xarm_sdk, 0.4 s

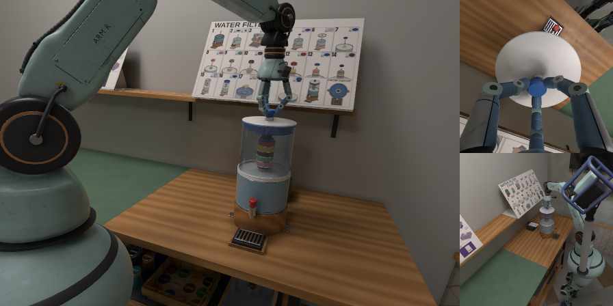R 489 -293 397, 4 -2 -100, -6 100 -2, 26, tips 0 -20 145, 19 11 145, -18 11 145. Base. Camera -274 -437 484, 90 32 -29, 35 -94 5
arm.set_servo_cartesian([489.5, -293.3, 396.5, -178.9, 2.4, -176.5])
arm.set_gripper_position(153)
arm.move_thumb(0.0, -20.1, 144.7)
arm.move_index(18.6, 10.9, 145.1)
arm.move_middle(-17.7, 10.7, 145.0)
base.move(0.0, 0.0, 0.0)

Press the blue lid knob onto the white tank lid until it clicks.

arm.set_servo_cartesian([489.5, -293.2, 396.6, -179.1, 2.2, -176.5])
arm.set_gripper_position(177)
arm.move_thumb(0.0, -23.7, 145.1)
arm.move_index(21.1, 12.6, 145.7)
arm.move_middle(-20.1, 12.5, 145.4)
